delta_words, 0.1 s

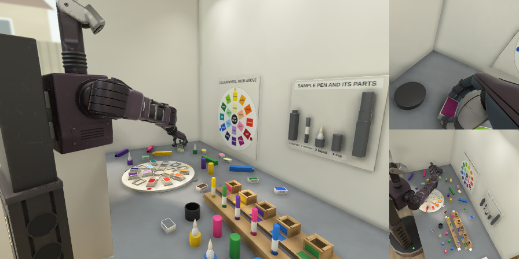R -97 326 1166, -10 95 31, 95 -1 32, 31, tips 13 18 104, 20 62 105, 5 62 105, -8 34 52, -17 33 48. Base. Camera 349, 0 19 98, 100 1 0

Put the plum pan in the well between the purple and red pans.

R left 4 up 22 near 10 ccw 2 tipleft 1 close 15t501514497i500492499m500493498r500500499l500500498 B500500500
